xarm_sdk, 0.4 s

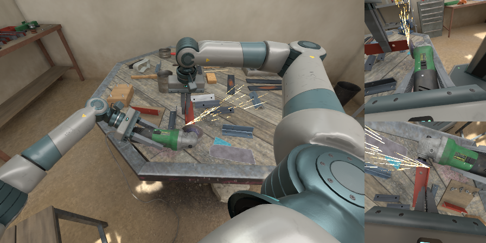R 525 -393 155, 10 -6 -99, 59 81 1, 3. L 494 -245 103, -61 -60 -51, -70 71 0, 60. Base. Head -39 44. Camera 122 -55 603, 56 -45 -70, -62 -78 0
right.set_servo_cartesian([525.1, -393.0, 155.4, 179.5, 6.5, 143.7])
right.set_gripper_position(22)
left.set_servo_cartesian([494.2, -245.3, 103.3, -180.0, -59.1, -135.5])
left.set_gripper_position(397)
base.move(0.0, 0.0, 0.0)
head.move(-38.6, 43.9)

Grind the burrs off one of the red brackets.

right.set_servo_cartesian([525.4, -388.1, 159.8, 179.4, 6.3, 143.5])
right.set_gripper_position(3)
left.set_servo_cartesian([496.3, -246.9, 109.2, -179.7, -60.5, -134.3])
left.set_gripper_position(329)
